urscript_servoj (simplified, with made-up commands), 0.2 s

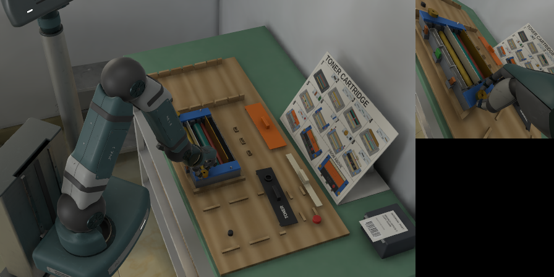R joints -70 24 138 -20 2, 196 413 79, -1 2 -100, 37 93 1, 9, tips 10 30 124, 19 64 125, 6 45 71. Torso joints 674. Base. Camera 675 -641 1386, -29 65 -71, 92 40 0
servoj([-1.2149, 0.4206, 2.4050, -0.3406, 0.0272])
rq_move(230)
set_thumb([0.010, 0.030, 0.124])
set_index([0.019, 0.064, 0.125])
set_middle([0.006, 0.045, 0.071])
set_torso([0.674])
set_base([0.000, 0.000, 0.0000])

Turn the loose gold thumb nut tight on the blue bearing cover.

servoj([-1.2147, 0.4197, 2.4053, -0.3397, 0.0275])
rq_move(255)
set_thumb([0.020, 0.048, 0.118])
set_index([0.018, 0.048, 0.120])
